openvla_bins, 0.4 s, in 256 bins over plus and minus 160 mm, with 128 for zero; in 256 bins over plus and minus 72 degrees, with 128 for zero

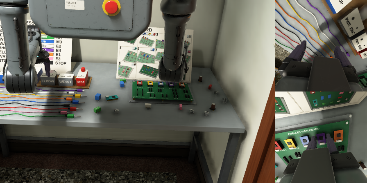R 179 -51 1511, -5 84 54, 100 4 3, 35. L -473 -72 1345, -5 88 47, 76 -27 59, 94. Base. Camera 696, 5 -88 -47

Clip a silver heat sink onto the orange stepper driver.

132 118 121 128 130 129 94 128 128 128 128 128 128 255 128 128 128
